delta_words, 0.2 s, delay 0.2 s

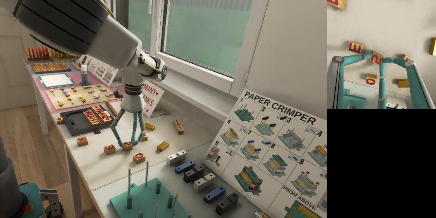R -77 469 649, 0 100 -1, 91 1 41, 23, tips 0 -37 199, 6 5 199, -6 5 199. Base. Camera 495, 4 44 90, 100 -9 0

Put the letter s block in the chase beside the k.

R up 11 close 15t500513499i497491497m503492498 B500500500
